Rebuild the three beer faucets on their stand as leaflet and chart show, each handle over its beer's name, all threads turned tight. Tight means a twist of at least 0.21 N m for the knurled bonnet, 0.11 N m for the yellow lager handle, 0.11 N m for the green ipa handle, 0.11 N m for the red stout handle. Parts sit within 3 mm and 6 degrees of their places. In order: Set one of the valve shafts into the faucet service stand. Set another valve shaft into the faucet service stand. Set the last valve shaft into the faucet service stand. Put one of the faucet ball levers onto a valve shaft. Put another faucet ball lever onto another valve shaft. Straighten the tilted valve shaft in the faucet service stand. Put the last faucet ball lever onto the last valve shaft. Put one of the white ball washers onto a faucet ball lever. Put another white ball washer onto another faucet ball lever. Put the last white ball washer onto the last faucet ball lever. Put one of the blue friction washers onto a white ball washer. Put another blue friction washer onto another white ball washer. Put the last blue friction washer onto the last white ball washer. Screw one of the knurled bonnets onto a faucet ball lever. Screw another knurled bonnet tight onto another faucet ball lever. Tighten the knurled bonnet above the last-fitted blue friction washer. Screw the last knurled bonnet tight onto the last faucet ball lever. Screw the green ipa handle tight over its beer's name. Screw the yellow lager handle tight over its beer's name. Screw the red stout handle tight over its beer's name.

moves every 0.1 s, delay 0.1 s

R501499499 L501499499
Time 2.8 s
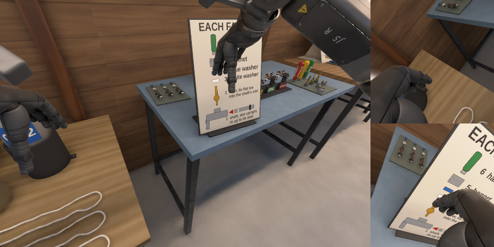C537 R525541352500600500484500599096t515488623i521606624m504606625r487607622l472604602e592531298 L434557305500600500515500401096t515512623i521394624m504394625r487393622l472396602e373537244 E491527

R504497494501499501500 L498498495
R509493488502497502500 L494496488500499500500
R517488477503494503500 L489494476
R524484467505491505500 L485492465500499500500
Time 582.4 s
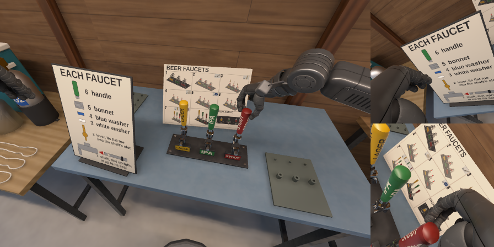C546 R552592352500600500458500591030t515524625i524568626m506569626r490540565l479539559e626551283 L419550303500600500517500401096t515512623i521394624m504394625r487393622l472396602e368552253 E491545

Rt501506499i499497499m500498499
Rt502523493i498488497m500491496r500501498l500500498
R499499499t504538484i497481493m500484492r500500497
R499499499500503500500t505541480i497477491m499482491l501500497
R499498499500510500500t505541481i496476491m499481492r500500497
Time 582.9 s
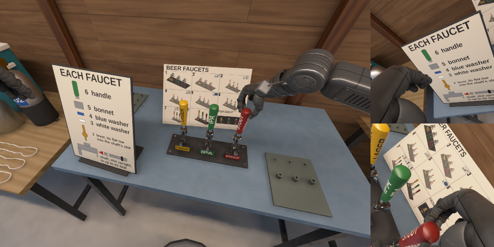C546 R552592352500600500458500591023t514527624i524567626m506565624r490540564l479539558e625551283 L419550303500600500517500401096t515512623i521394624m504394625r487393622l472396602e368552253 E491545

R499498500500517500500t505535485i497479492m499484493r500500497l501501498
R499498500500520500500t505527490i497484495m501489496r500500497l500500498e495494508
R500498500500520500500t506522493i498487496m501491497r500500497l500500498
R500498500500520499500t508521493m501492497l500500498
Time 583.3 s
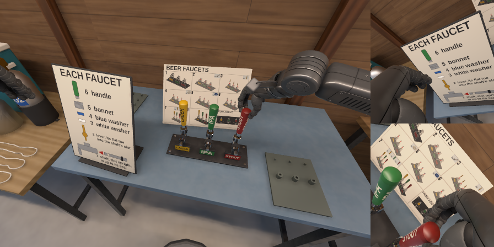C546 R552592352500600500479500598022t511528624i525566625m506565625r491540560l479540555e624550285 L419550303500600500517500401096t515512623i521394624m504394625r487393622l472396602e368552254 E491545

R500499500500521499500t509520494i497488497r499501497l500501498
R500499500500521500500t510518495i497489497m499493497l500501498
R500498499500521500500t512518496
R499498499500521500500t513517496m499495499r500501499l500501499
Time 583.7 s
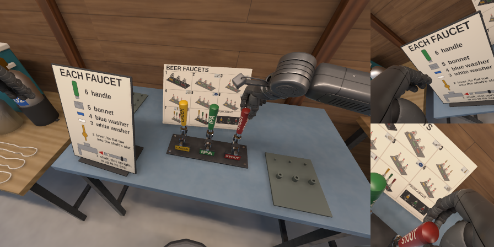C546 R552592352500600500507500600022t509528624i525566626m506563624r490541557l479541552e621548289 L419550303500600500517500401096t515512623i521394624m504394625r487393622l472396602e367552253 E491545

R497498499500518500500m500498500l500501499
Rt512515496i498490497m501500500r500502499
Rt513513496m500501500
Rt513512497i498491497m500501500
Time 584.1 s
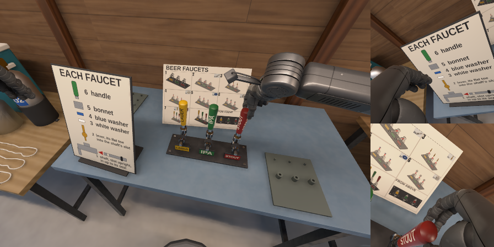C546 R552592352500600500526500597020t509529624i525567626m506562624r490542556l478542551e618548293 L419550303500600500517500401096t515512623i521394624m504394625r487393622l472396602e367552253 E491545

Ri497489497
Rt509513497i498489497m500499500
Rt503505499i499495499m500499500
Rt499500500i501500500m500499500
Rt499499500i500501500m500501500
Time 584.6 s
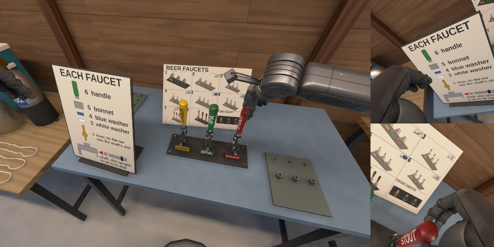C546 R552592352500600500526500597023t512527624i524567626m506563624r490543556l478542551e618548293 L419550303500600500517500401096t515512623i521394624m504394625r487393622l472396602e367552254 E491545

Rt500499500i500502500m500502500
Rt501499500i500503500m500503500
Rt501496500i500504500m500504500
Rt503492500i500506500m500510500r500499502l500500503
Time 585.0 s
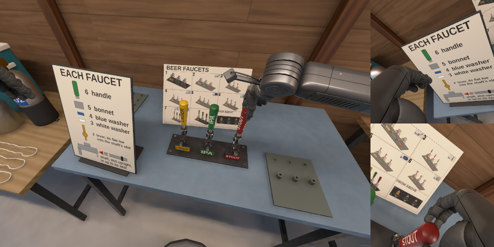C546 R552592352500600500526500597029t511524624i525570626m506566625r490543556l478542551e618548294 L419550303500600500517500401096t515512623i521394624m504394625r487393622l472396602e368552253 E491545

Rt503493500i499505500m501510501r500498506l500499504
Rt502497500m501506501r500499504l501498506
Rt501500500m500501500l500499503
Rm500499500r500498503l500500502
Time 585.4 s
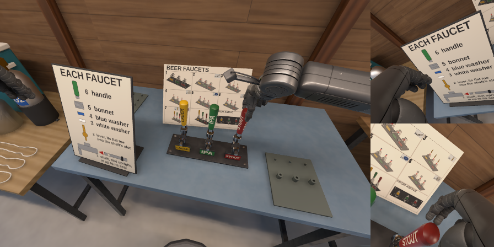C546 R552592352500600500526500597043t514518624i524576626m506576625r490541561l478540556e618548294 L419550303500600500517500401096t515512623i521394624m504394625r487393622l472396602e368552253 E491545

Ri500499500r500498504l500500502
hold
hold
R501490500r500501501
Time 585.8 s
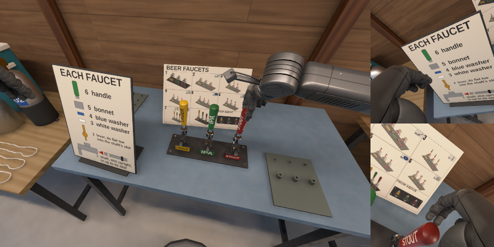C546 R552592352500600500526500597042t514518624i524575626m506575625r490539565l478540558e618548294 L419550303500600500517500401096t515512623i521394624m504394625r487393622l472396602e368552253 E491545

R500480500r500501501l501499501
R500471499500499500500r500501501e499487499
R499467499500497500500
R500459499500492500500
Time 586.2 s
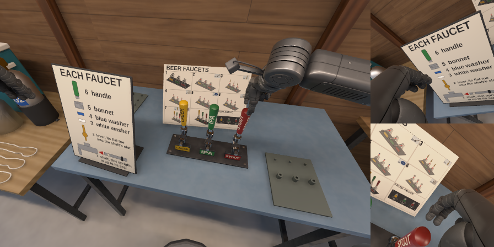C546 R552584352500600500525500597042t514518624i524575626m506575625r490540566l479539559e618545294 L419550303500600500517500401096t515512623i521394624m504394625r487393622l472396602e368552253 E491545

R500452500500486500500
R503448499500482500500
R505447498501481501500
R505446498501480500500
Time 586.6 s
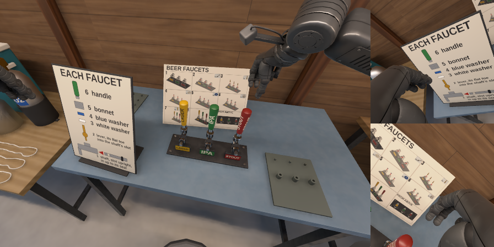C546 R552566352500600500506500600042t514518624i524575626m506575625r490540566l479539559e618541292 L419551303500600500517500401096t515512623i521394624m504394625r487393622l472396602e368552253 E491545

R504445498500480500500e498485497
R500445499499481499500e493481502
R497447500499482499500e490480505
R495458500500485499500
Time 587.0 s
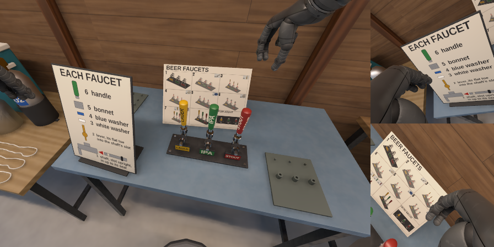C546 R553544351500600500479500598042t514518624i524575626m506575625r490540566l479539559e618535290 L419550303500600500517500401096t515512623i521394624m504394625r487393622l472396602e367552254 E491545

R496471501500489500500
R498485500500494500500
hold
hold
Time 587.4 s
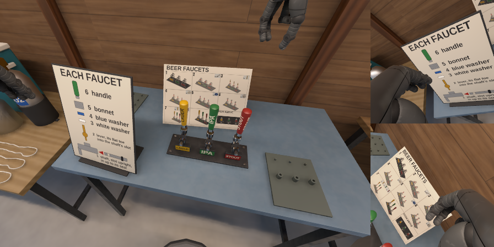C546 R552534352500600500466500594042t514518624i524575626m506575625r490540566l479539559e614530292 L419550303500600500517500401096t515512623i521394624m504394625r487393622l472396602e368552253 E491545

hold
hold
hold
hold
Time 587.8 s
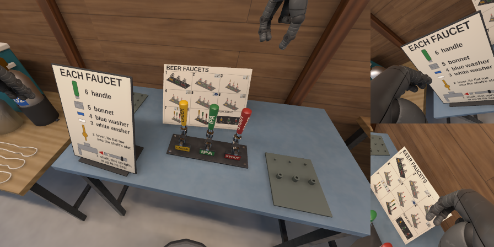C546 R552534352500600500466500594042t514518624i524575626m506575625r490540566l479539559e614530293 L419550303500600500517500401096t515512623i521394624m504394625r487393622l472396602e368552253 E491545

hold
hold
hold
hold
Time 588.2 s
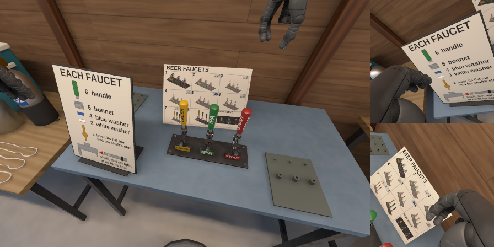C546 R552534352500600500466500594042t514518624i524575626m506575625r490540566l479539559e614530293 L419550303500600500517500401096t515512623i521394624m504394625r487393622l472396602e368552253 E491545

done
